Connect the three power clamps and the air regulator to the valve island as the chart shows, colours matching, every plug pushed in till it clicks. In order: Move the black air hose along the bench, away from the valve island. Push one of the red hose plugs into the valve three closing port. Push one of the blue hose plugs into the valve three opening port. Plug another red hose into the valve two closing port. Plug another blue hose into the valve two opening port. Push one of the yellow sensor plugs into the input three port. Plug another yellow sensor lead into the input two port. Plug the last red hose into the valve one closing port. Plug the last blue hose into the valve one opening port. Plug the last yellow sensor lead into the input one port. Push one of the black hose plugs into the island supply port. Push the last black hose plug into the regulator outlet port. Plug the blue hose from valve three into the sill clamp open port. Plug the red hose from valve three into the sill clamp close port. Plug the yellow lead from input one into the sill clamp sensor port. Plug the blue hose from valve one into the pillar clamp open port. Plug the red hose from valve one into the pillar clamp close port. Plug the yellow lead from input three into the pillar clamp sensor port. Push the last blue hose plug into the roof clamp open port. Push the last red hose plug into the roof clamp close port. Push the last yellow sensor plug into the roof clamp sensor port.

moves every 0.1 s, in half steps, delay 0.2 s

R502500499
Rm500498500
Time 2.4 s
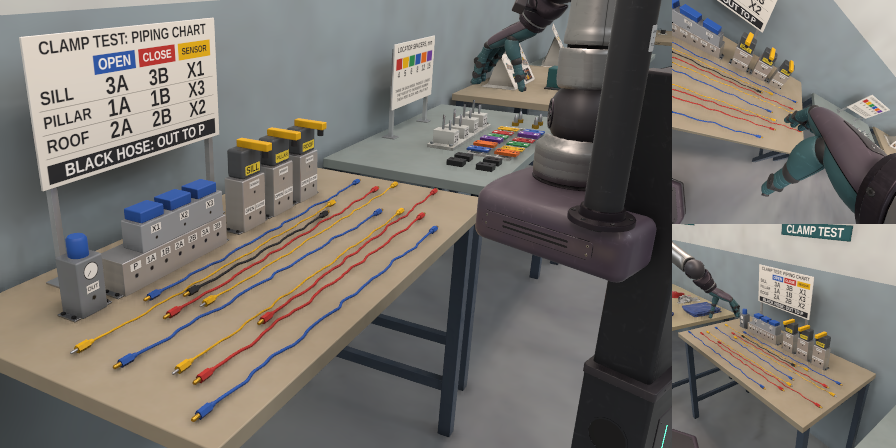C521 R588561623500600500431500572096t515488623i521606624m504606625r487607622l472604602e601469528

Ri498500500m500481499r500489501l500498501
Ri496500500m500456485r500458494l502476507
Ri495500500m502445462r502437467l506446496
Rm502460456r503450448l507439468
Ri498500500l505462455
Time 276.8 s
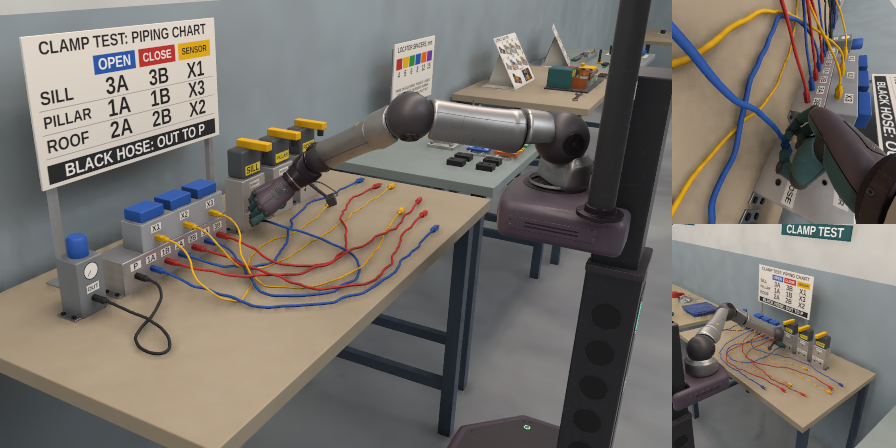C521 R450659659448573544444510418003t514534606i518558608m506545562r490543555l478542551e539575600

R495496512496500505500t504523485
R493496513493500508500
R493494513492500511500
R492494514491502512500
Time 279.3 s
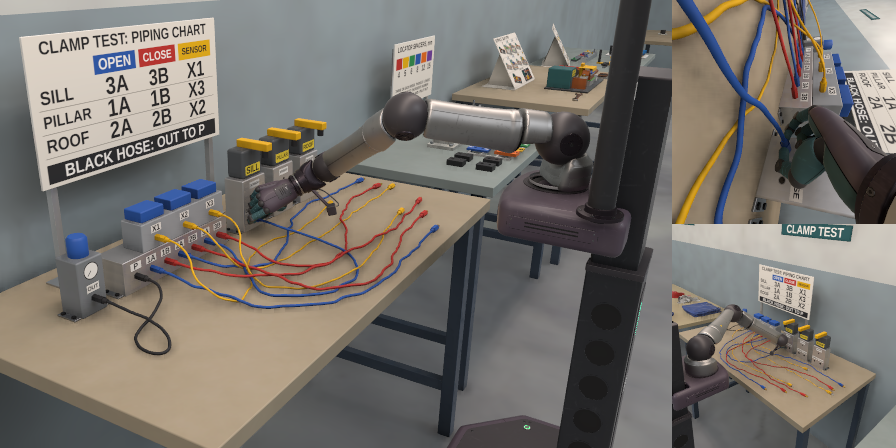C521 R448658661435568533445488417002t517536606i520560608m506545562r490543555l478542551e538577609

Rt499495501i499503499
hold
R505490497t500498500
R508482498t501499500m500499505r500498504l500498503
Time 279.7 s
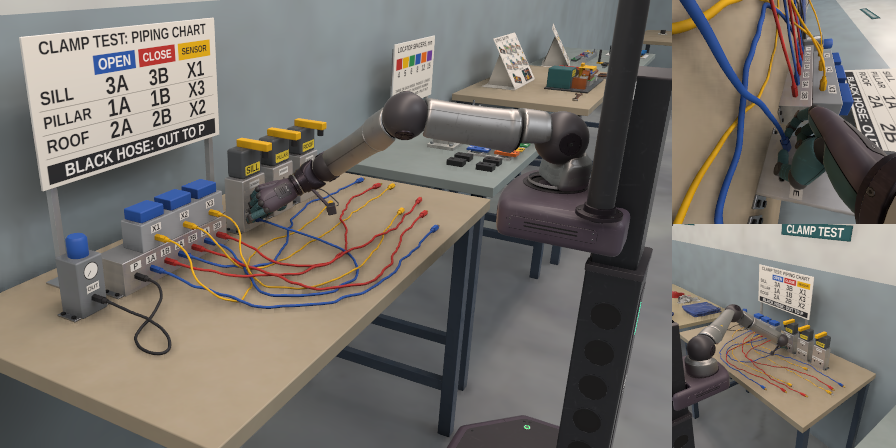C521 R448658662435568534445488417008t516532606i519564608m506545562r490543555l478542551e538576609

R513466499t501499500i499500500m500499506l501497505
R518452499t501499500m500500506r500498507l501497505e506472485
R518444499t501499500m500500506r500499504l501499504
R519446496m500499505l500500504
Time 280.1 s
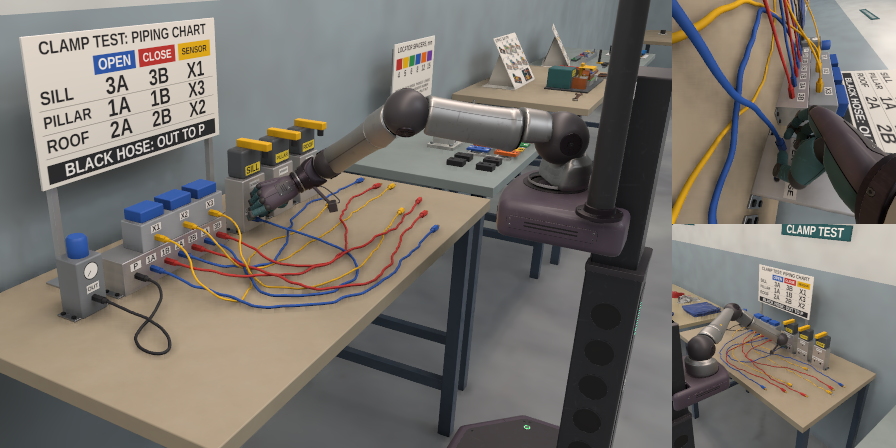C521 R449655661435568534445488417010t517530606i518565608m506544567r490541559l479540554e538575608

R513456499m500499504r500500502
R512470500m500500502r500500502l500500502
R507482501m500500502r500500502
Rm500500501r500500502
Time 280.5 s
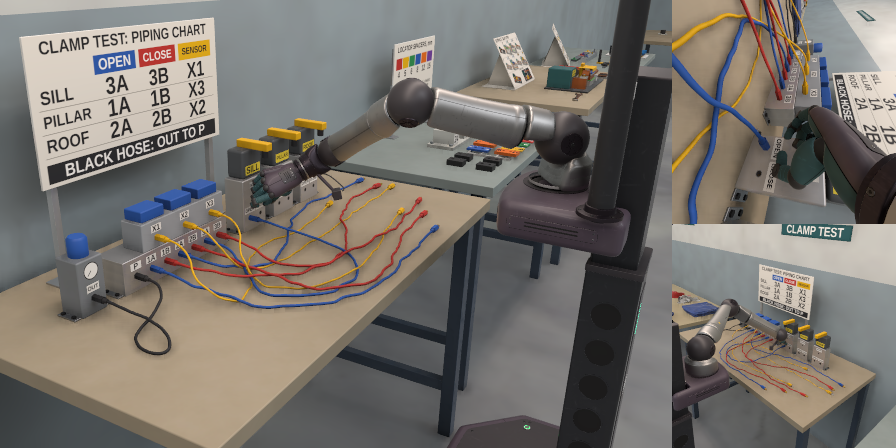C521 R451647661435568534445488417010t517529606i517565608m506543573r490541563l478539559e539569605

hold
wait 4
R510496497t500498500i500501500
R520494491
R541488484
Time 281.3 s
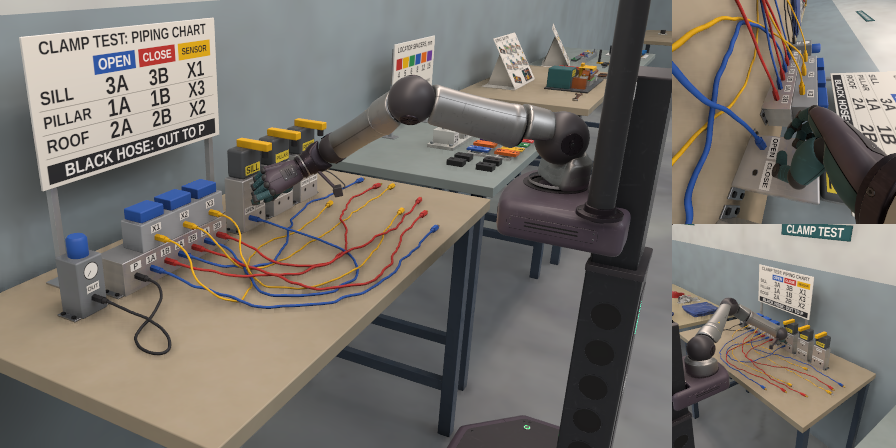C521 R452646661435568534445488417010t517529606i517565608m506543574r490541566l479539559e540567605

R559484483500504500500
R576484501500516500500e517466461
R584486527500528500500e517466465
R582492557501538497500e514474476
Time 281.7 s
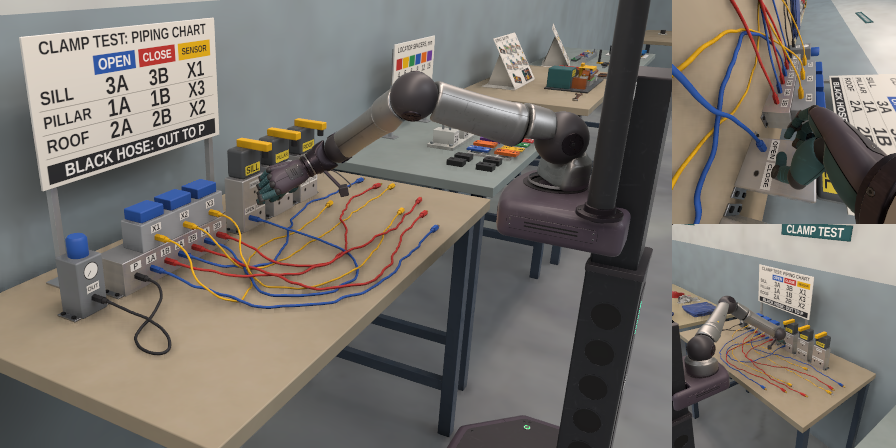C521 R457645659435568534445488418012t517527606i517566608m506543574r490541566l479539559e541564602

R575494577503544496500e510480492
R568498588502546495500e505488497
R564498590502546495500e503492501
R563498593502548495500
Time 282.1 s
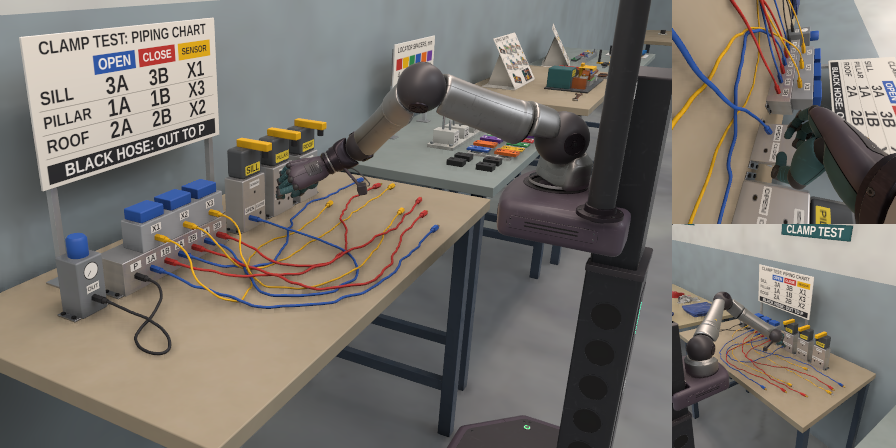C521 R470643666443568545431489429012t517527606i517566608m506543574r490541566l479539559e544559597

R563498593503548496500
R565498592503548496500
R565498592501548497500
R562498591501548497500e497504511
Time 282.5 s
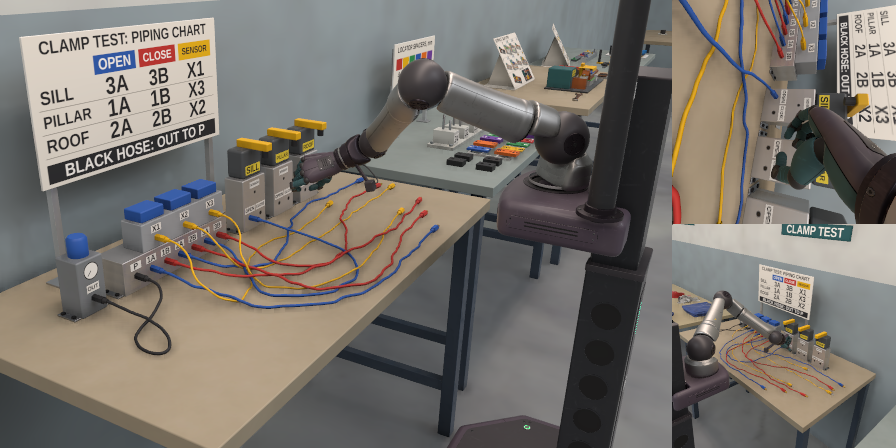C521 R480643682459569559414492450012t517527606i517566608m506543574r490541566l479539559e544558598

R563498593503548496500e495506512
R563498593503548496500e494510517
R565498592503546496500e493508520
R563498593503546496500
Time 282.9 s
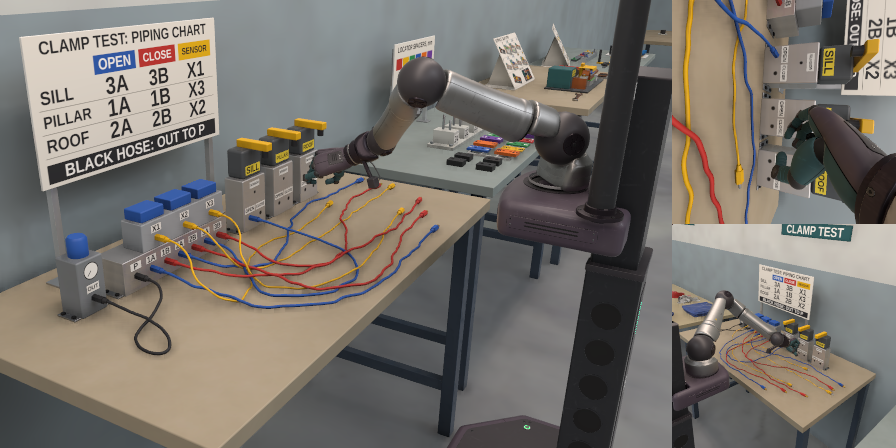C521 R490643695475570567404493471012t517527606i517566608m506543574r490541566l479539559e544558600

R562500591503548496500
R562498591503548496500
R562498591503548496500
R562498591503548496500
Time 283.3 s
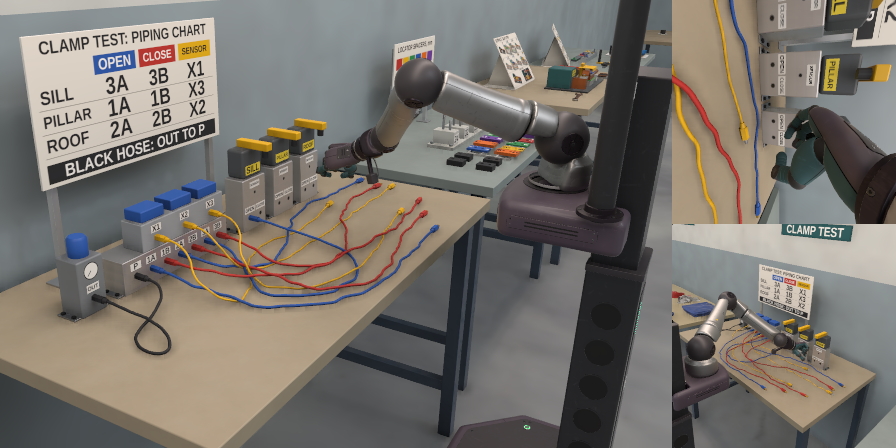C521 R502643712497569572400496501012t517527606i517566608m506543574r490541566l479539559e543558605

R562498591503546496500
R565498592503548496500
R563498593503546496500
R564506595501546497500
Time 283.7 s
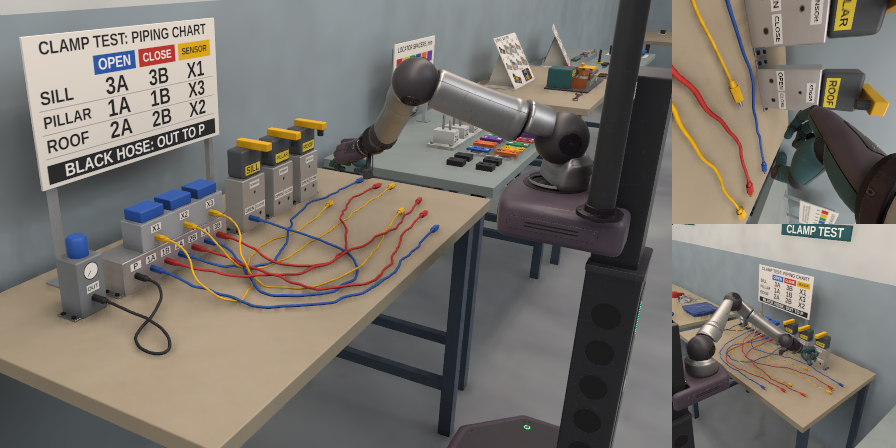C521 R512643727519568571404498527012t517527606i517566608m506543574r490541566l479539559e542559612

R564516595501542497500
R560532588501534497500
R554548575501522497500
R541554557502512499500
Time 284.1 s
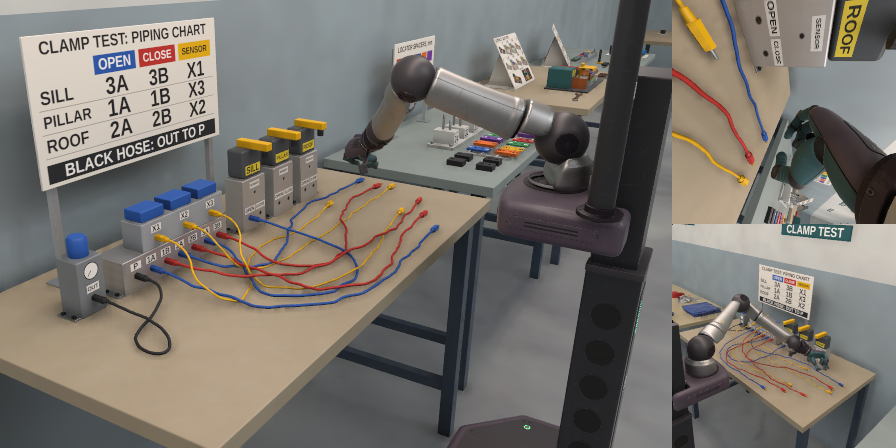C521 R522644741535567565413499549012t517527606i517566608m506543574r490541566l479539559e542560624

R531552542
R521538529
R515526519
R510514510
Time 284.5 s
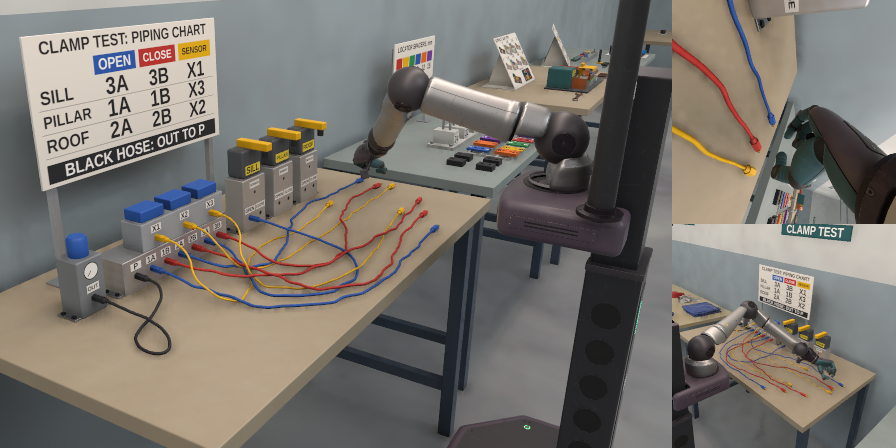C521 R531652753545567560420500560012t517527606i517566608m506543574r490541566l479539559e541568633

hold
hold
hold
hold
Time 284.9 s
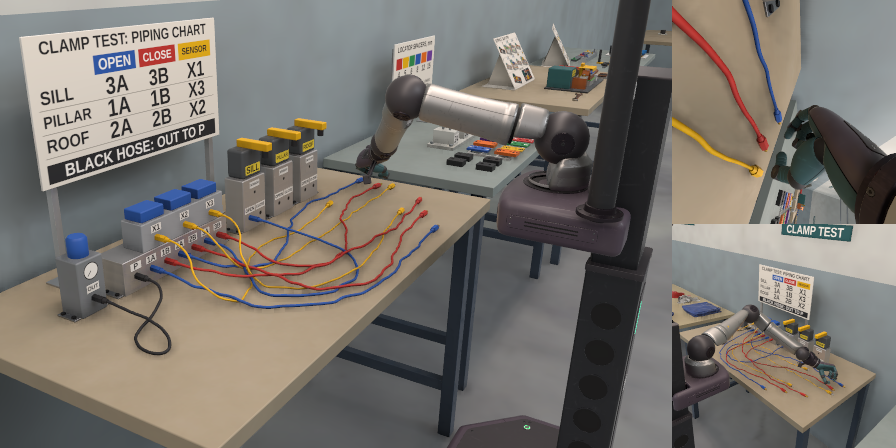C521 R533656756545566560420500560012t517527606i517566608m506543574r490541566l479539559e541572635

hold
hold
hold
hold
R501498497
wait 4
R503506501
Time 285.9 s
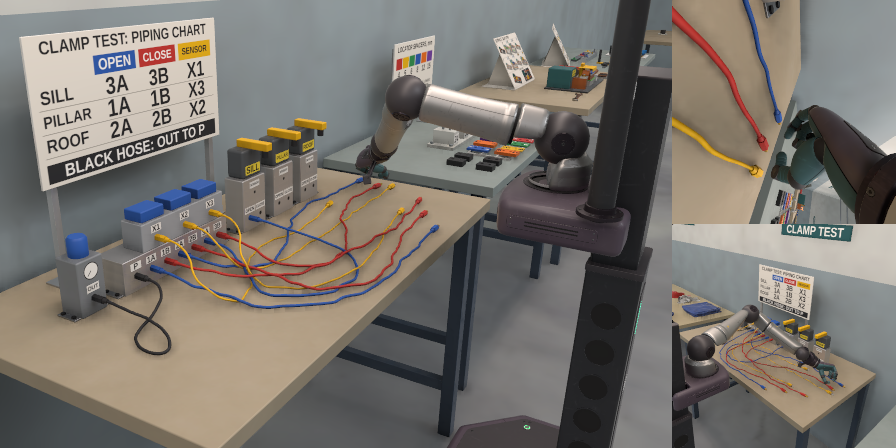C521 R532656755545566560420500560012t517527606i517566608m506543574r490541566l479539559e540572635

R503514501498502501500
R503528501498504501500
R503538501
R503544501
R503540501500502500500
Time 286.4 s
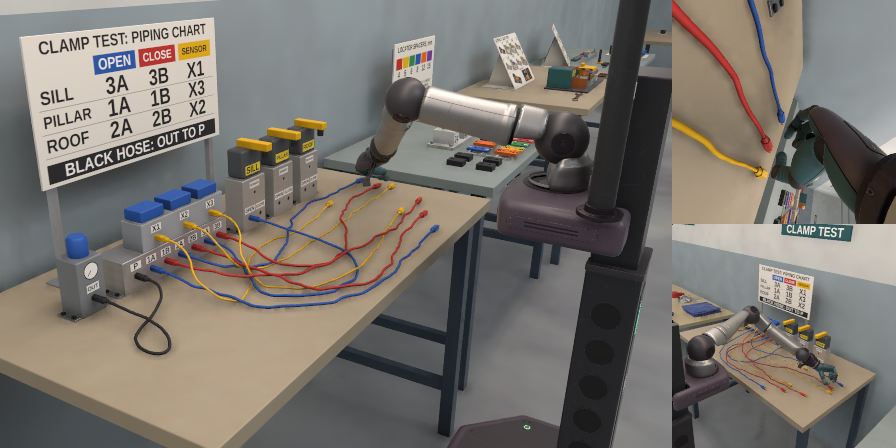C521 R532658755545567559421500561012t517527606i517566608m506543574r490541566l479539559e540574636

R503532501
R502522499
hold
R502506499
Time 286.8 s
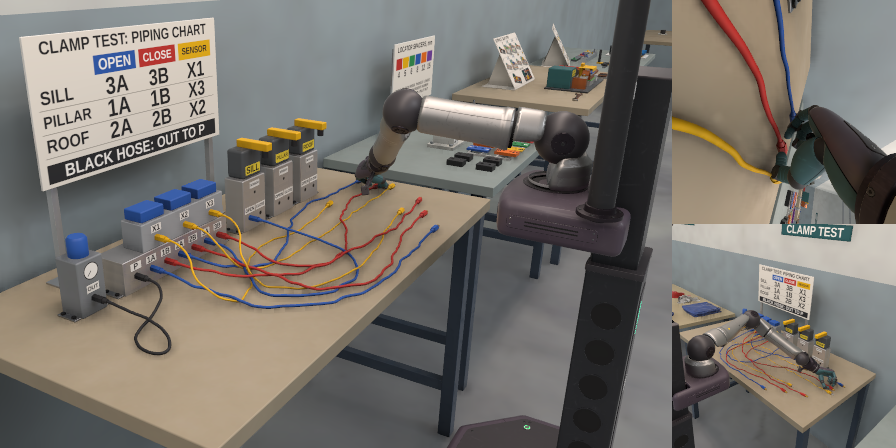C521 R533665756546567558421500562012t517527606i517566608m506543574r490541566l479539559e539580636

hold
Rt501500500
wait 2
Rt501505500i501495500
hold
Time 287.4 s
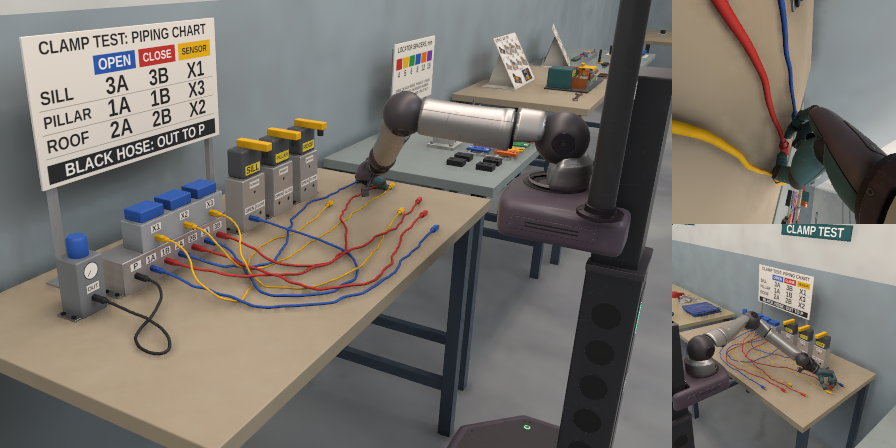C521 R533665756546567559421500562012t517527606i517566608m506543574r490541566l479539559e539581636

hold
Ri501495500
hold
Rt500498500i500495500
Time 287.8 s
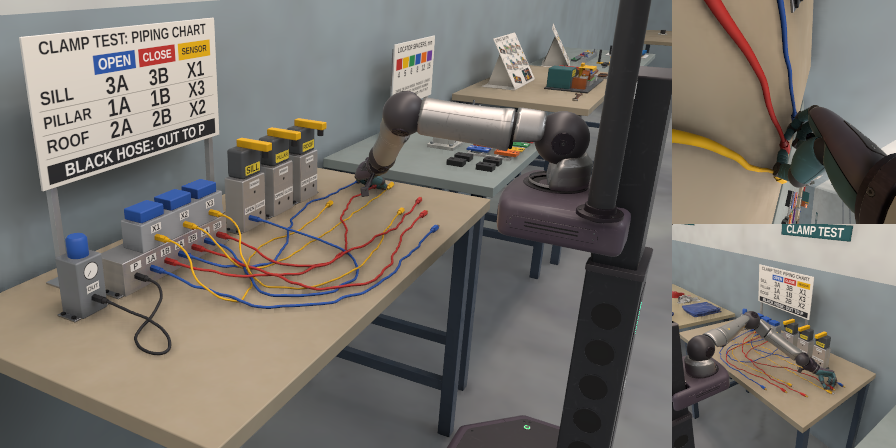C521 R532665756546567559421499562007t517531606i518563608m506543574r490541566l479539559e539581636

Rt500497500i500495500
Rt501506498i501493497m500500499r500500499l500500499
Rt502515494i503487493m500500497r500500497l501500497
Rt503521490i504483489
